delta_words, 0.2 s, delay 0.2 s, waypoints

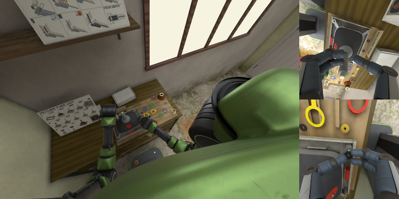R -60 925 287, 0 100 0, 59 0 -80, 9, tips 0 -14 129, 12 13 131, -12 11 131. L -272 738 297, 0 100 0, -60 0 80, 19, tips 0 18 130, 12 -18 131, -12 -17 130. Base. Camera 1808, 0 85 52, 100 0 0

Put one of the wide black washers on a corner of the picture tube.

R down 6 tipaway 0 close 9t500504499i500497498m500497498 L up 1 away 1 tipaway 0 open 1t500500500i500500500m500500500 B500500500
